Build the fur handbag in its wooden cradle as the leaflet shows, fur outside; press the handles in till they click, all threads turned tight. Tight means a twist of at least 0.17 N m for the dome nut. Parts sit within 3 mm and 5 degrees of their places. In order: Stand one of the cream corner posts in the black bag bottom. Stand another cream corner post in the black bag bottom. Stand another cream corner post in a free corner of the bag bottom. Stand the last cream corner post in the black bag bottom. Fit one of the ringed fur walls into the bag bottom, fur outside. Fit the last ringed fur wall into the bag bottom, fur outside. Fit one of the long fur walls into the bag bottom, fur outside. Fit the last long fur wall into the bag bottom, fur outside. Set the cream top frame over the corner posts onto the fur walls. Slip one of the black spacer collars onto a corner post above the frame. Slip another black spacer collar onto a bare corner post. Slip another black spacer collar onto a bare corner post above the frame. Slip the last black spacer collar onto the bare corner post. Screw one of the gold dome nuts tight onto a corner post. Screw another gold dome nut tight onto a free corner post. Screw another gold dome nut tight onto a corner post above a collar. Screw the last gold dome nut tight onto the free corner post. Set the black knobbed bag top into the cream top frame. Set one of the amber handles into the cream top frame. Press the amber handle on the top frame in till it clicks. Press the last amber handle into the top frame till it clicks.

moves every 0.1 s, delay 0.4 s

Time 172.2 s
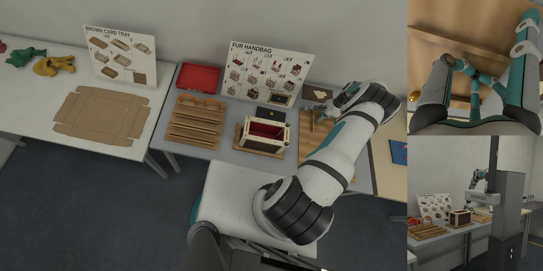C566 R666733376500600500577500564013t500486633i604466637m509512632r491512632l396466637e610609318

R461469493500497500500
R451470492500496500500l501501501
R446472491499496500500l503501502
R444474491499496500500
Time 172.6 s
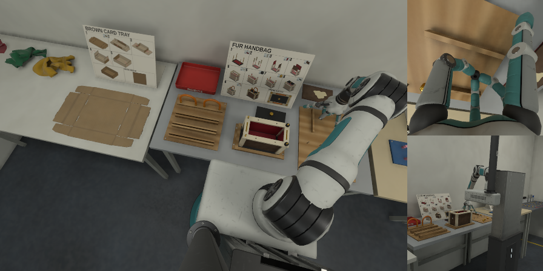C566 R662724376500600500576500564013t500486633i600467640m509512632r491512632l400467640e609599317

R443476491500495501500l501500500
R443478491500495501500l501500500
R443479490499496501500r501498499l502501501
R443480490499496501500l504501502
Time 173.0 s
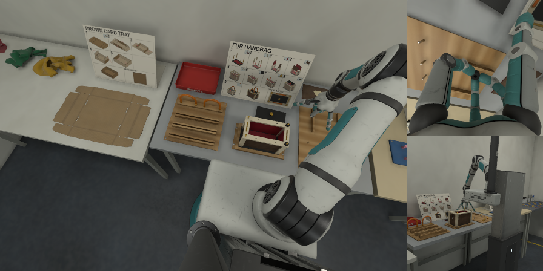C566 R641711373501600500573499569013t500486633i600467640m509512632r491512632l401468640e599577317

R442481491500495501500
R442482491500495501500
R442483490500495500500
R442484490500496500500
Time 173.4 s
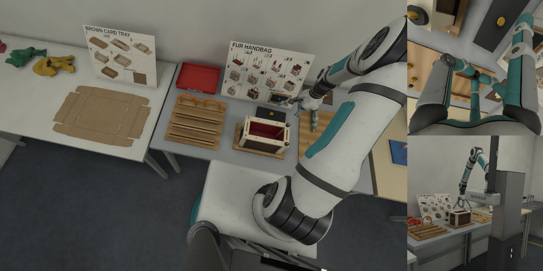C566 R616702369501600500568500573013t500486633i600467640m509512632r491512632l403468641e586561315

R441485490500496501500
R441487490499495501500
R443490491499495501500
R449494492500496501500
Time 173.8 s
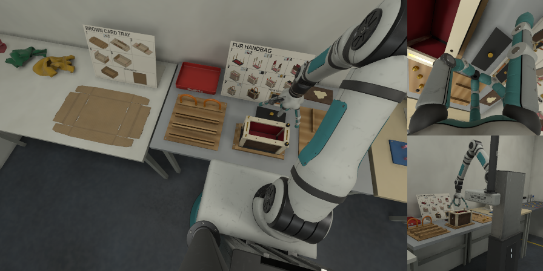C566 R590695366501600500562499578013t500486633i600467640m509512632r491512632l405469642e572549311

R458498492500497501500
R473503495500498501500
R486506497500499501500
R495504498500499501500
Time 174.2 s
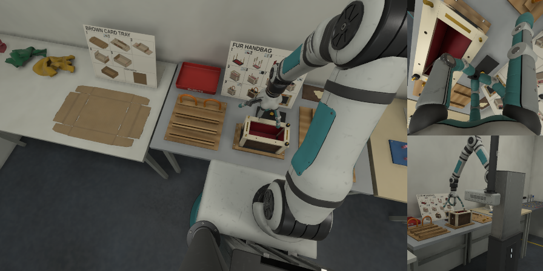C566 R565690363501600500557499582013t500486633i600467640m509512632r491512632l406469642e558543307

R499501498
hold
hold
R501504499
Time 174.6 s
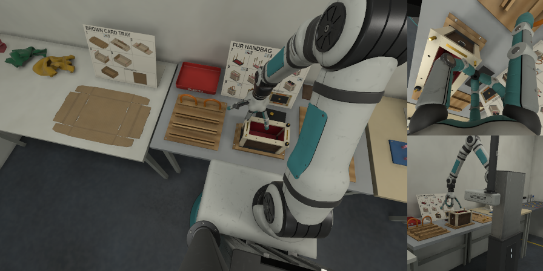C566 R554691361501600500555500584013t500486633i600467640m509512632r491512632l406469642e552542307

R500510499
R500511499
R501508499
R501506499
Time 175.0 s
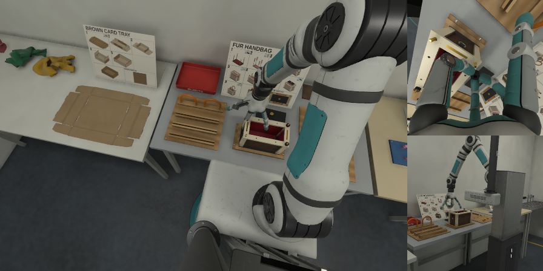C566 R554692361500600500554500584013t500486633i600467640m509512632r491512632l406469642e552542307

R501506498t500503497m498499498r502498498l501501501
R501506498
R501505499
hold
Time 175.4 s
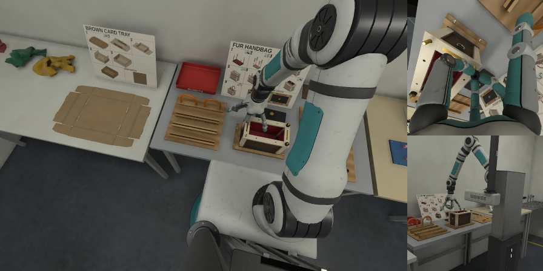C566 R554696361500600500554500584013t500486633i600467640m509512632r491512632l406469642e552545310

hold
hold
R500502498
R500506498
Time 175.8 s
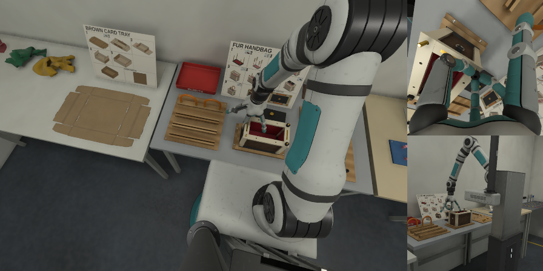C566 R554699361500600500554500584013t500486632i600467640m509513632r491512632l406470643e552546312

R501507498
R501506498
hold
Rt500502499m498498499r502498499
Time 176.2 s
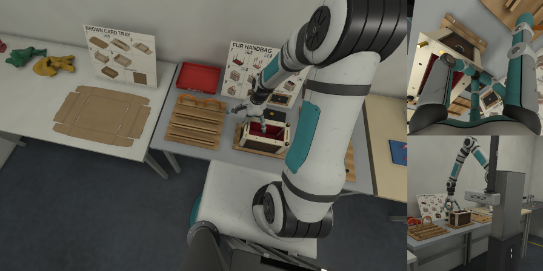C566 R554700361500600500554500584014t500486631i600467640m509513632r491512632l406470643e552547312

Rt500501500i501500500m499499500r501499500
Rt500499500m500501500r499500500
Rr499500500
R500500499t500499499m501501499r499501499
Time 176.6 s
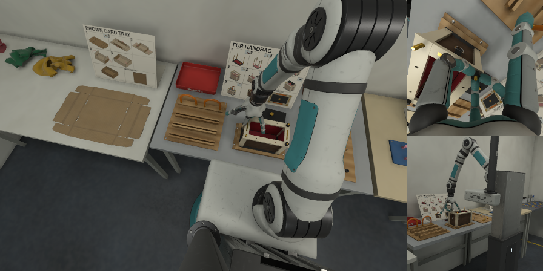C566 R554702360500600500554500584014t500486631i600467640m509513632r491512632l406470643e552548314

Rt500499499
Rt500497500m502503500r498503500
Rt500494501i504499498m503504501r497505500l494498496
Ri508497494r497504500l488496492
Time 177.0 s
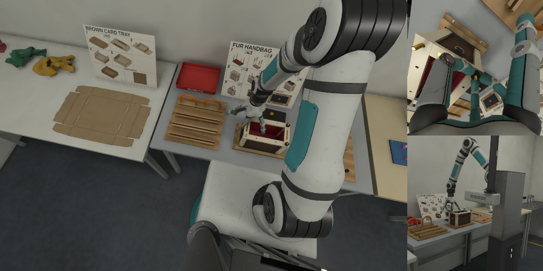C566 R554702360500600500554500584016t500485632i600467640m509514632r490513633l406470643e552548314

Ri509497493l487496491
Ri507498493l488496491
Rt500499500i504499496m501500500l491497493
Ri504499496l494498495
